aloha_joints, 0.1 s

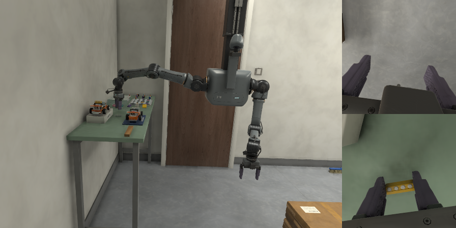R joints 163 73 60 44 71 42 12, -21 -872 889, 0 0 -100, -79 -61 1, 45. L joints 6 -2 -18 88 -3 -94 21, 450 108 582, 0 0 -100, 0 -100 0, 94. Torso joints 285. Base. Camera 1813 -384 1325, -97 -3 -25, -4 100 5
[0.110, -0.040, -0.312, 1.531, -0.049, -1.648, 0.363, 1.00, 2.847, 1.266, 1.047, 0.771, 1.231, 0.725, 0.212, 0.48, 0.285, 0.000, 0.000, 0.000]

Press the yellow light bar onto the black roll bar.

[0.112, -0.039, -0.311, 1.528, -0.049, -1.646, 0.362, 1.00, 2.622, 1.132, 1.199, 0.926, 1.201, 0.736, 0.287, 0.38, 0.285, 0.000, 0.000, 0.000]
